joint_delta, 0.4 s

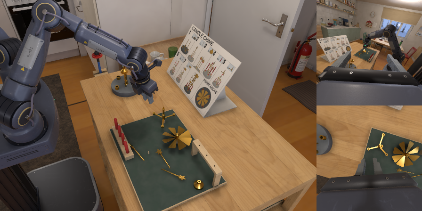R joints -42 56 -75 91 52 57 118, 548 -258 151, 21 11 -97, 36 -93 -3, 22. L joints -41 -33 -68 101 37 93 92, 286 294 460, 35 -93 -9, -92 -36 13, 110. Torso joints 576. Base. Camera 259 -1010 827, 30 68 -66, 91 -42 -1

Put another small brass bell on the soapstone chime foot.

R664515485403500552503510 L498501500500500500499500 B500500500
